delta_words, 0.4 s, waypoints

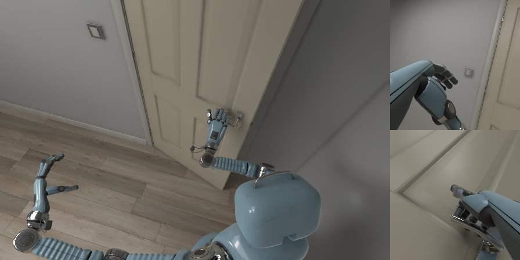R 165 956 722, 28 58 77, 19 -82 55, 0, tips 66 134 68, 24 124 113, 5 130 120, -14 121 115, -34 106 98. L -458 831 351, 62 46 64, 49 41 -77, 108, tips 16 -23 126, 25 -155 127, 7 -155 127, -11 -156 122, -28 -156 103. Camera 1952, 4 83 56, 100 -4 0

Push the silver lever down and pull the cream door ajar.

R left 7 up 24 near 18 tipaway 1 tipleft 1t500500500i500500500m500500500r500500500l500499500 L down 1 away 1
